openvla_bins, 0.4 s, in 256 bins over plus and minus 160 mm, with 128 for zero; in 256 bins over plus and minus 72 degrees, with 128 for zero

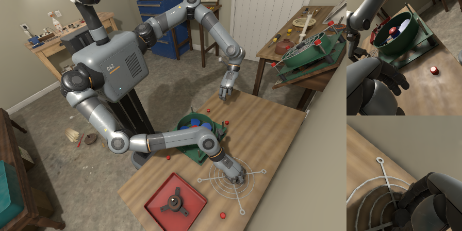R 251 255 688, 21 67 71, 71 40 -58, 32, tips 17 22 123, 26 71 125, 6 71 124, -13 40 66. L 300 -122 914, 21 67 71, 54 -69 49, 48, tips 17 -15 123, 26 -79 125, 6 -79 125, -13 -40 67. Base. Camera 731, -20 -66 -72

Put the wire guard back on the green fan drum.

128 129 130 128 128 128 32 129 145 123 127 119 126 128 120 125 128 128 126 128 128 128 128 128 128 126 128 128 128 128 128 128 128 128 128 128 128 128 128 128 128
